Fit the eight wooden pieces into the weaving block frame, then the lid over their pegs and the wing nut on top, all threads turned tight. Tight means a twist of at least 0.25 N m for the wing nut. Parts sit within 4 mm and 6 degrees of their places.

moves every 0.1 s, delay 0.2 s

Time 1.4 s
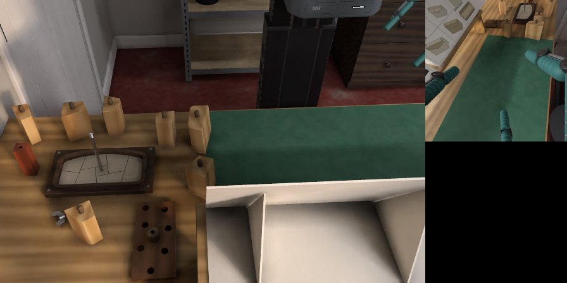C547 R610640454432560459430461560128e636569531

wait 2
R498501500500501499500
R496502499501501498500
R493503498501502497500
R491504498501503496500
R489505498501504495500e489496491
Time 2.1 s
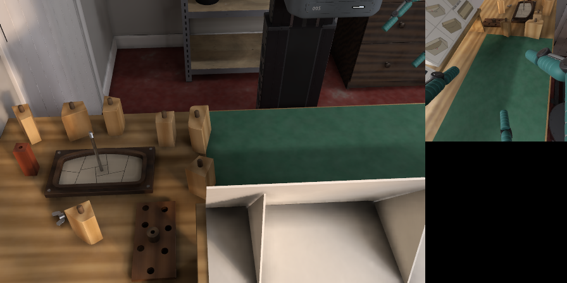C547 R609641454432562460430462561128e636569530

R486506497502505494500e485494489
R483508496502505493500e483494489
R482508496502506491500e481495489
R481508497501506490500e478494490
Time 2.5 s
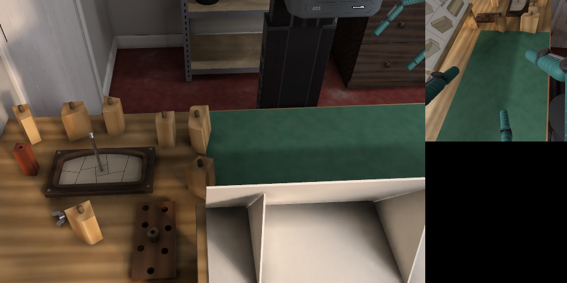C547 R604643453435568466431466564128e632568527

R479508497500507489500e475494490
R477508497500508488500e472494490
R475508497500508487500e470494491
R474507496499509487500e467494492
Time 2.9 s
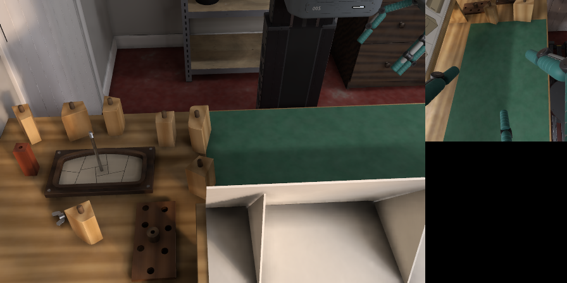C547 R595647451442577474434475571128e623565522

R473506497498509486500e465494494
R472505497497509486500e463494498
R471503498496510486500e462494501
R470501499495510485500e461495504
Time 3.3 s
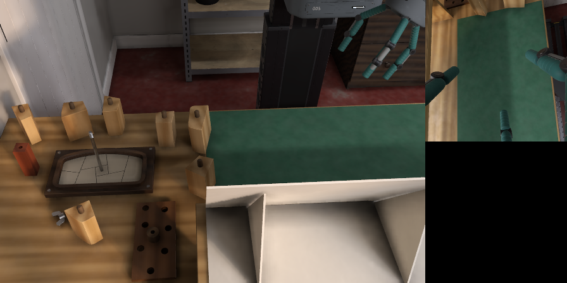C547 R584650449455587479440488579128e609563518

R470499499494510485500e460495508
R469497500493510486500e460495510
R468496501492510487500e461496513
R467494502491511488500e463497516
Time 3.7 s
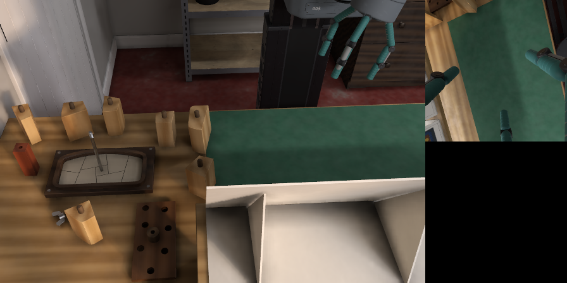C547 R572650448471593478453506588128e593561519

R467493503491511488500e465498519
R468491505491510489500e467498521
R468490506490510490500e470498523
R468489507490510491500e473498525
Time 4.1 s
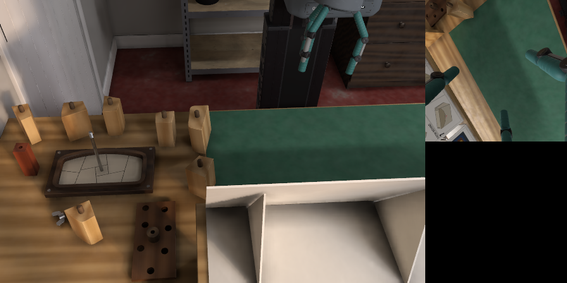C547 R558647449484594470470524592128e577559525

R469488508490510491500e476499525
R471488509491509492500e479500525
R473488510492509494500e482500524
R475489510492508495500e485500524
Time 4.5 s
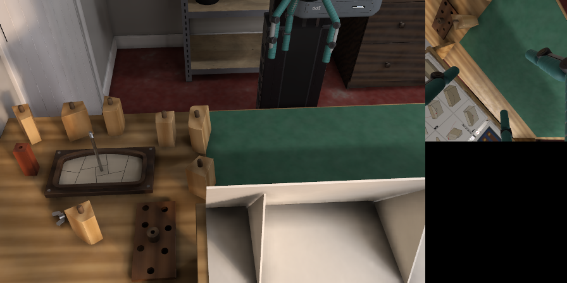C547 R544642451491591458489541591128e565559535

R478489510492508495500e487500522
R480490510493507496500e490500521
R482491509494506497500e492500518
R485493508495505498500e494501515
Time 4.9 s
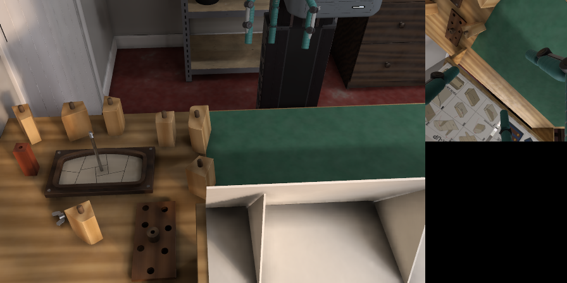C547 R534638455493586449503551586128e558559545

R489494507497504498500e495501512
R492496505498503498500
R495497503498502499500
hold
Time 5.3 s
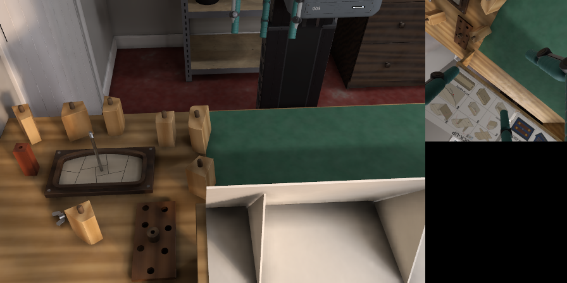C547 R528635458492583444511556582128e555559552

hold
hold
hold
R499500500 B500498500
B500492500
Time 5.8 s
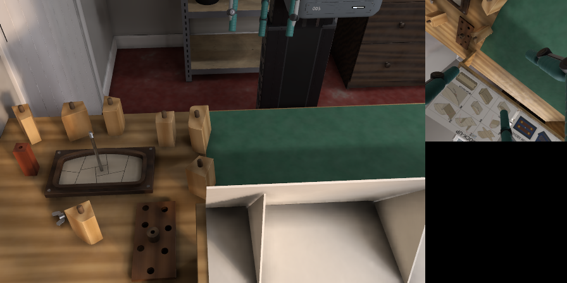C547 R527634459492582443512557581128e555559553

B500484500
B500476500
B500468500
B500461500
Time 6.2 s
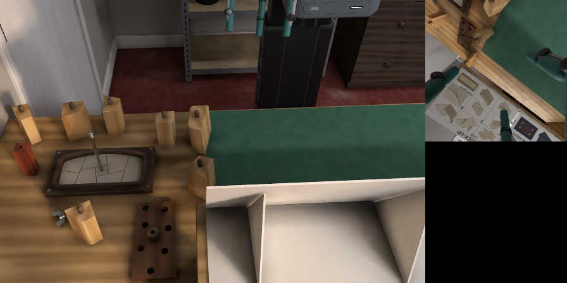C547 R524634459491582443512557581128e552559553

B500454500
B500448499
B500443499
B500439500
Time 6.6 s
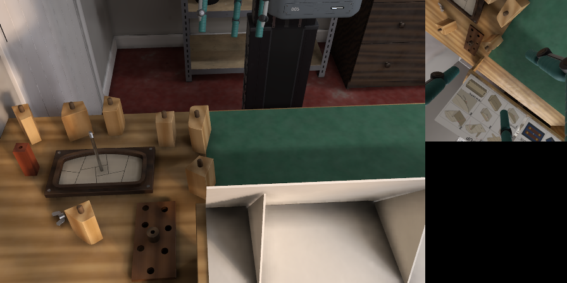C547 R508634458491582443512557581128e535559552

B500435500
B500432500
B500430499
B500429499
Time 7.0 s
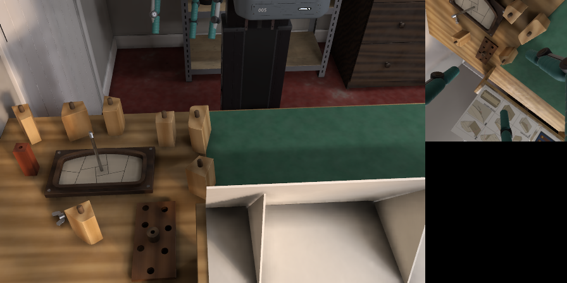C547 R481634456492582443512557581128e509559550

B501429500
B501429500
B500430500
B500433499
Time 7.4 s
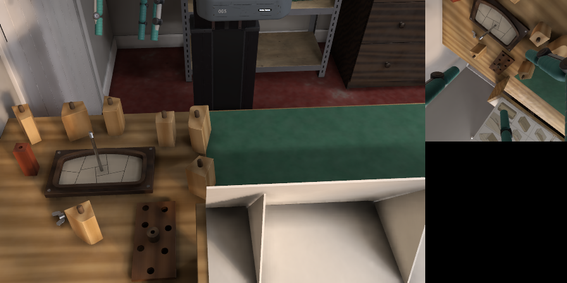C547 R450634454492582443513557581128e479559548

B500436499
B500441500
B500446500
B500451500
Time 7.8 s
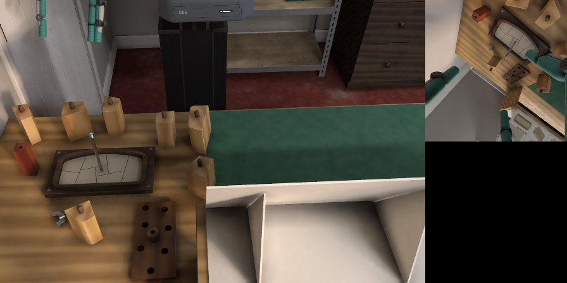C547 R420634452492582443513557581128e449559546

B501457500
B501464500
B500472500
B500479500
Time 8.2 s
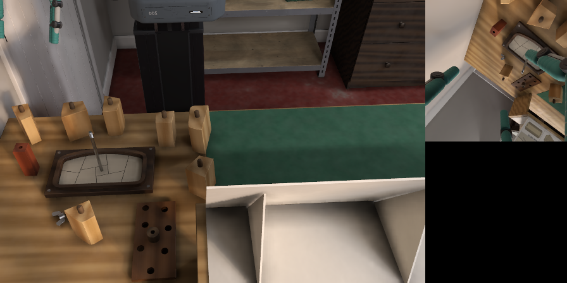C547 R399634451492582443513557581128e428559545

B500487500
hold
hold
hold
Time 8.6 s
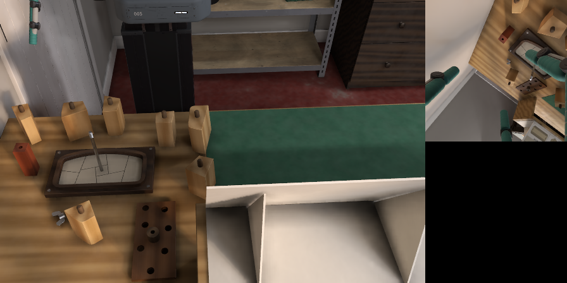C547 R389634450492582443513557581128e418559544

hold
hold
hold
R501504500e500504500
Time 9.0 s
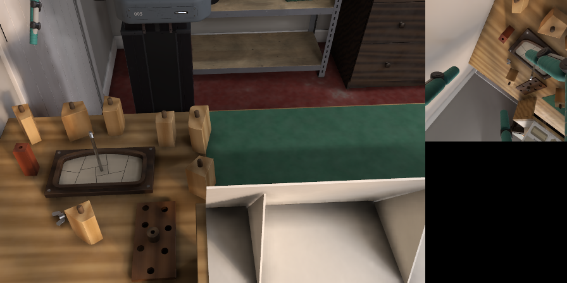C547 R390634450491582443513557581128e418559544

R501512500e500512500
R500520500e500519500
R499525500e499521499
R500524500e499521499
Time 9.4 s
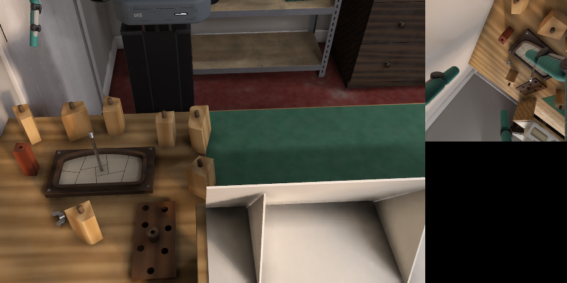C547 R390637450491582443513557581128e418561544

R500522500e500521500
R500521500e500521500
R500521500e500521500
R500521500e500521500
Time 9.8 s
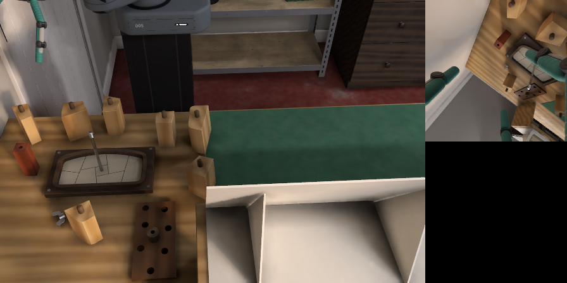C547 R390647450491582443513557581128e418570544

R500518500e501521501
R500511500e501518501
R500504500
hold
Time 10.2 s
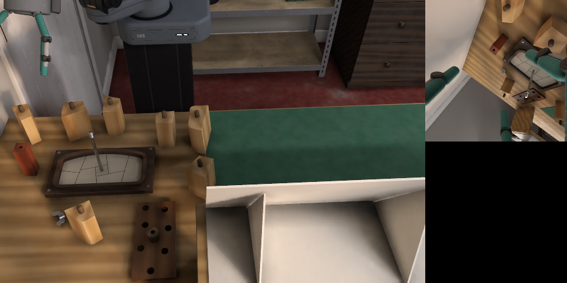C547 R390656450491582443513557581128e418579544

hold
hold
hold
R500498499500500500494
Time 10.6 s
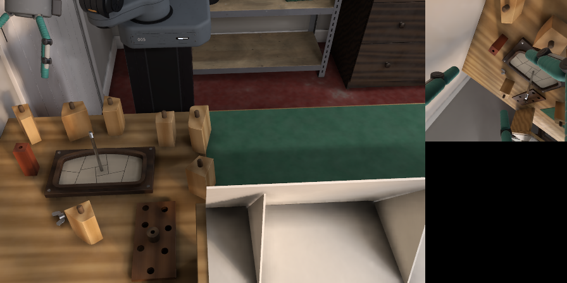C547 R390657450491582443513557581128e418581544

R499497497501499500483
R496505493503497499500
R492516487505496499474
R490523484507495499500
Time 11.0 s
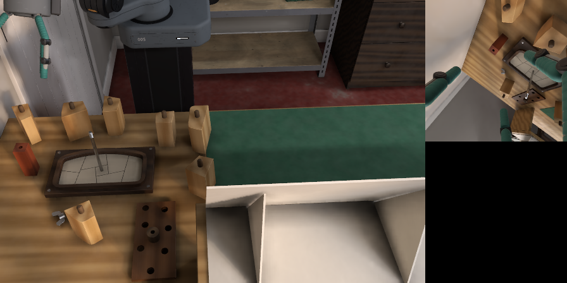C547 R389656449492583444512556582120e418581544

R490525482507494499476
R490525482507494499500
R490524483507494499479
R490524482507494500500
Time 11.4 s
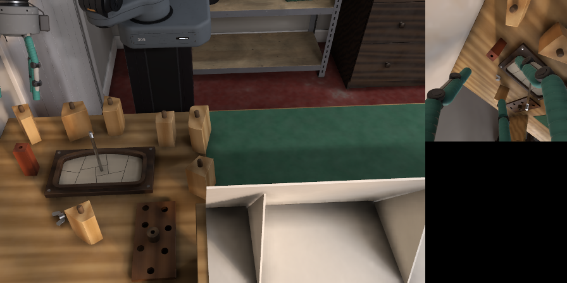C547 R385666442498588453506547588087e410582530

R490525482507494500481
R491526483506495500500
R492525486505496500500
R495521490
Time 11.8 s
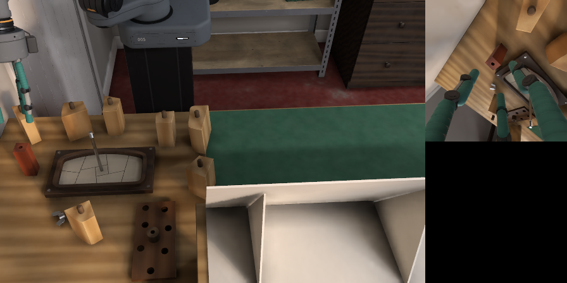C547 R381676434503593464497536593061e403587514

R498515495500499501500
R500508499
hold
hold
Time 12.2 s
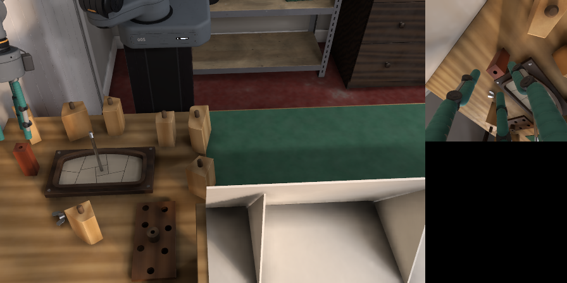C547 R380685431503594467494533594060e399592504

hold
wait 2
R500506499
R500512498
R500517497
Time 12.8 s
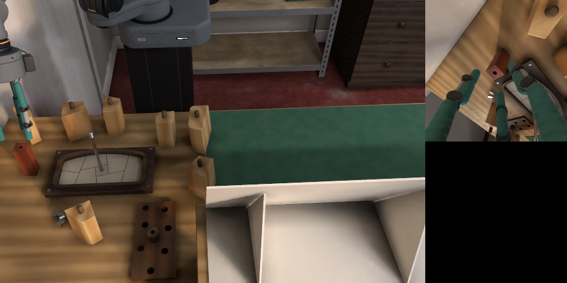C547 R380685431503594467494533594060e399592505

R500519497
R500519498
R500517499
R500513499
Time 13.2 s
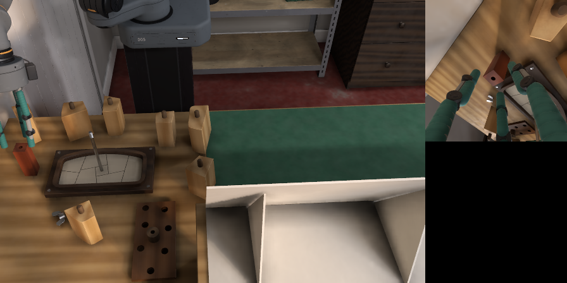C547 R380691430503594467494533594060e398594502

R500510499500500500460
R500507500500500500460
R500503500500500500460
R500501500500500500460
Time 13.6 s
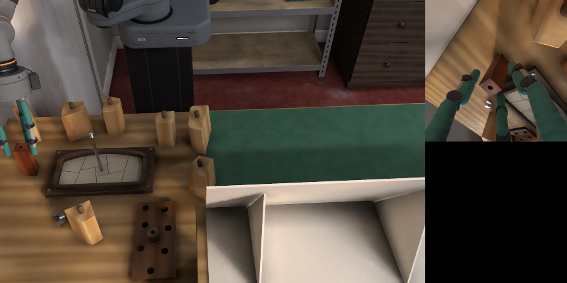C547 R380697429503594467494533594060e397596499

R500500500500500500460
R500500500500500500461
hold
hold
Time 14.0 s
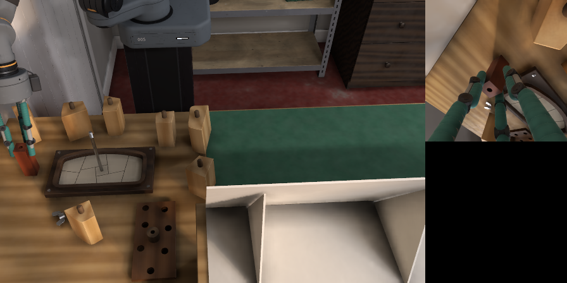C547 R380698429503594467494533594037e397596499

hold
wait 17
R500493500
R501485500
R503475499500499500500
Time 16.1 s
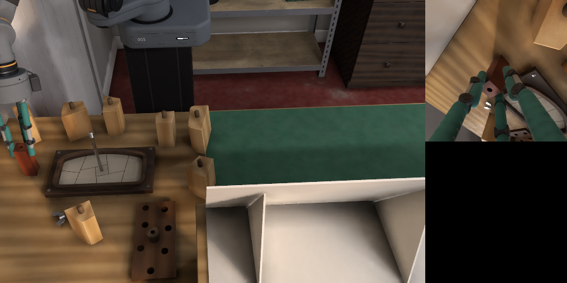C547 R380698429503594467494533594037e397596499

R507469498500498500500
R519469495500496500500
R532471491500496500500
R541470488500495500500
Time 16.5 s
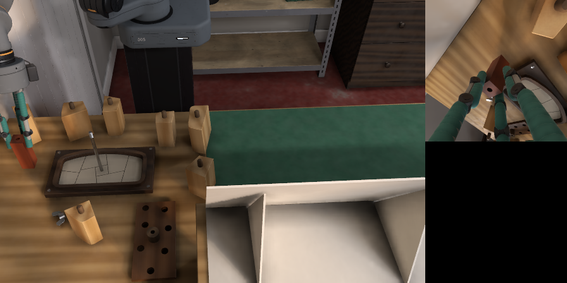C547 R381689429504594467493533594037e399593502

R544467488500495500500
R545467488500494500500
R545467488500494500500
R545467488500494499500
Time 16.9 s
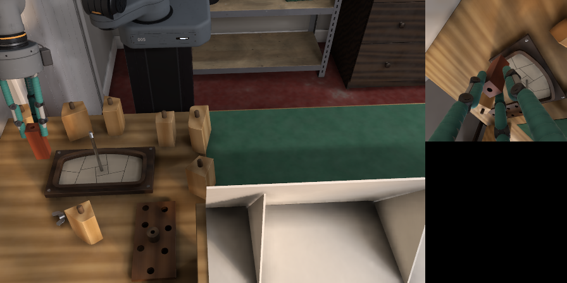C547 R397675425506594467486534593037e409589504

R544468488500495499500
R539472490500495500500
R533477494500496500500
R522489504
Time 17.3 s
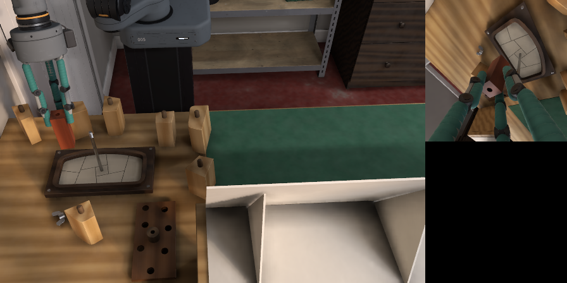C547 R417661421509594468479534592037e418588503

R511499515500499499500
R503504519
R500505516
R500504509
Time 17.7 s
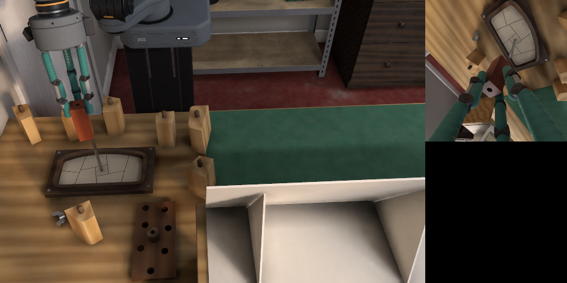C547 R427656423510594468475534591037e423586505

hold
hold
hold
hold
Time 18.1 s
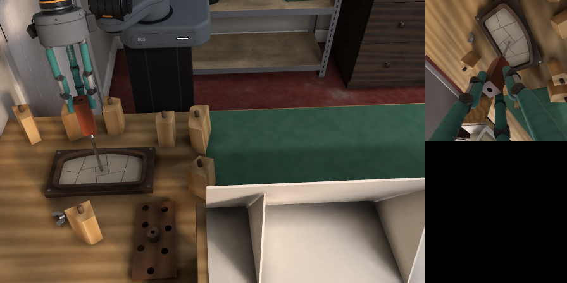C547 R427657427511594468475534591037e422585509

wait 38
R499502501
R499503502
R499502501
hold
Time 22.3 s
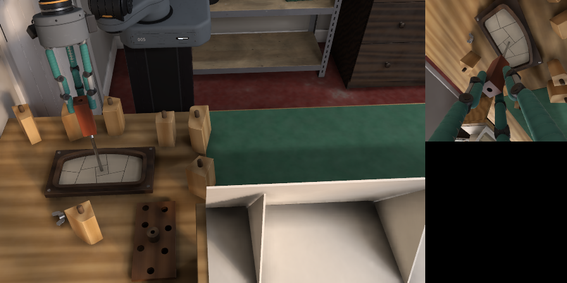C547 R426658427510594468475533591037e422585509

hold
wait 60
R500501501
R500503501
R500504501
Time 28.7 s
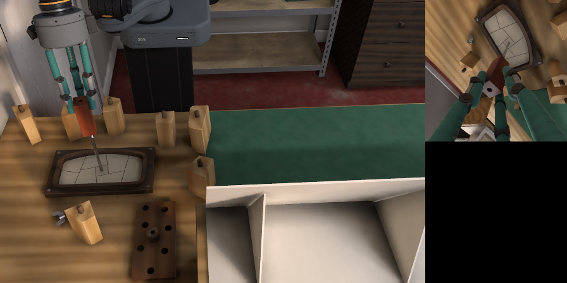C547 R426658427510594468475533591037e422585509

R500505500
R500505500
R500504500
R500504500
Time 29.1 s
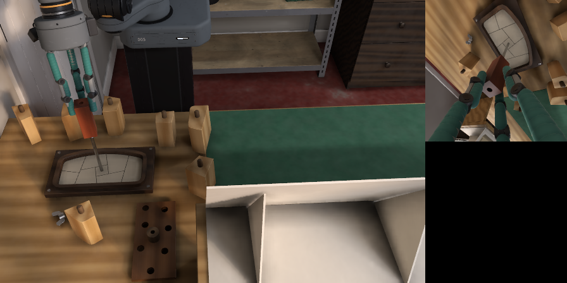C547 R426660428511594468475533591037e422585510

R500504500
hold
hold
hold
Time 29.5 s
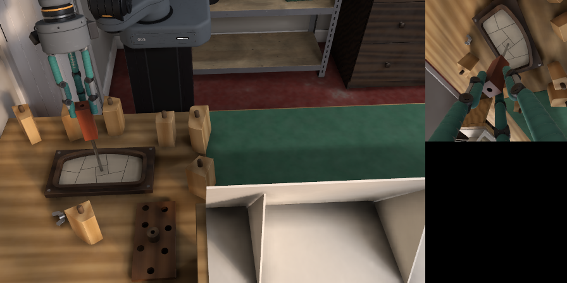C547 R426662428510594468475533591037e422585509

hold
R500503500
R500509500
R500516500
R500521500
R499523500
